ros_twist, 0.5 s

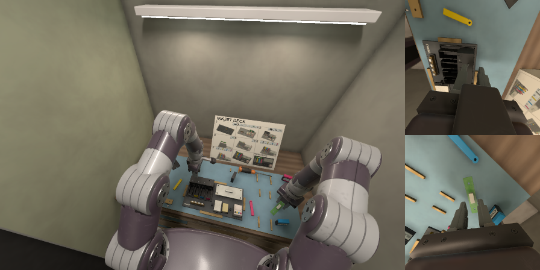R 384 -328 70, -1 0 -100, -71 -70 0, 26. L 451 127 113, 0 0 -100, 99 -16 0, 26. Base. Camera 22 13 845, 70 13 -70, 18 -98 0

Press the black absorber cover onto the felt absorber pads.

right_twist: {linear: {x: 0.001, y: 0.001, z: 0.000}, angular: {x: 0.00, y: 0.00, z: 0.00}}
right_gripper: {position: 0.026}
left_twist: {linear: {x: 0.115, y: 0.202, z: -0.046}, angular: {x: 0.00, y: 0.01, z: -0.65}}
left_gripper: {position: 0.026}
cmd_vel: {linear: {x: 0.000, y: 0.000}, angular: {z: 0.000}}
